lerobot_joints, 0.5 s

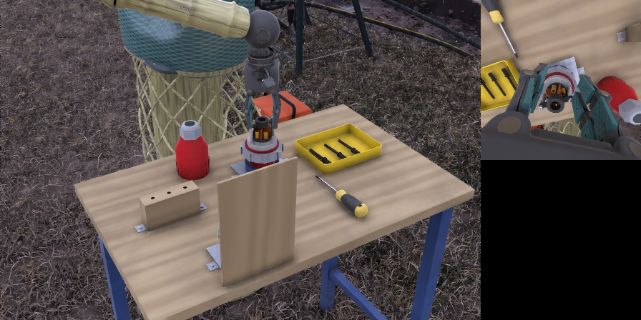R joints 122 47 54 116 -75 -70 98, 662 -199 196, 1 2 -100, -62 -78 -2, 50. Torso joints 728. Base. Camera 1723 -943 913, -71 45 -54, 55 84 -2
{"j1.pos": 121.9, "j2.pos": 46.8, "j3.pos": 53.9, "j4.pos": 116.2, "j5.pos": -75.1, "j6.pos": -69.8, "j7.pos": 98.5, "grip.pos": 44, "t1.pos": 728.3, "forward.pos": 0.0, "left.pos": 0.0, "turn_left.pos": 0.0}

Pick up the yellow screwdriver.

{"j1.pos": 115.8, "j2.pos": 42.0, "j3.pos": 59.2, "j4.pos": 107.9, "j5.pos": -74.9, "j6.pos": -72.3, "j7.pos": 46.1, "grip.pos": 44, "t1.pos": 727.2, "forward.pos": 0.0, "left.pos": 0.0, "turn_left.pos": 0.0}
